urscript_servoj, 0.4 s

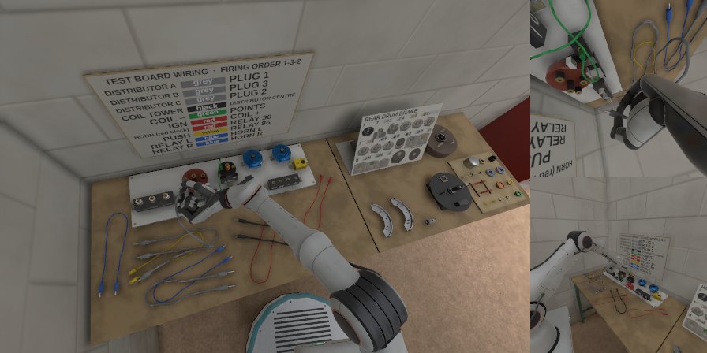R joints -29 47 80 67 52 97, 699 551 183, 53 84 -5, -53 28 -80, 0, tips 23 53 154, 26 80 156, 9 64 89, -14 61 80, -31 59 73. Torso joints 539. Base. Camera 360 365 989, 43 -14 -89, -9 -99 11
servoj([-0.5001, 0.8227, 1.4050, 1.1755, 0.9005, 1.7011])
rq_move(255)
set_thumb([0.023, 0.053, 0.154])
set_index([0.026, 0.080, 0.156])
set_middle([0.009, 0.064, 0.089])
set_ring([-0.014, 0.061, 0.080])
set_little([-0.031, 0.059, 0.073])
set_torso([0.539])
set_base([0.000, 0.000, 0.0000])

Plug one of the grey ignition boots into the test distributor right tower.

servoj([-0.4456, 0.9135, 1.2980, 1.2800, 0.9937, 2.0132])
rq_move(254)
set_thumb([0.028, 0.074, 0.142])
set_index([0.030, 0.062, 0.146])
